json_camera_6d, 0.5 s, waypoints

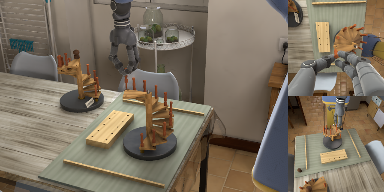R -78 -105 1554, 3 89 46, 88 19 -43, 1, tips 0 -13 176, 15 14 179, -15 8 177. Base. Camera 1735, -3 -89 -46
{"arm": {"position": [-0.078, -0.105, 1.554], "rotation": [0.469, -0.422, 0.776, 0.883, 0.195, -0.427], "gripper": 0.001, "thumb": [0.000, -0.013, 0.176], "index": [0.015, 0.014, 0.179], "middle": [-0.015, 0.008, 0.177]}, "base": [0.000, 0.000, 0.000]}

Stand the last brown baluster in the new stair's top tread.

{"arm": {"position": [-0.075, -0.102, 1.564], "rotation": [0.469, -0.405, 0.785, 0.882, 0.167, -0.441], "gripper": 0.000, "thumb": [0.000, -0.010, 0.175], "index": [0.015, 0.009, 0.177], "middle": [-0.015, 0.008, 0.177]}, "base": [0.000, 0.000, 0.000]}
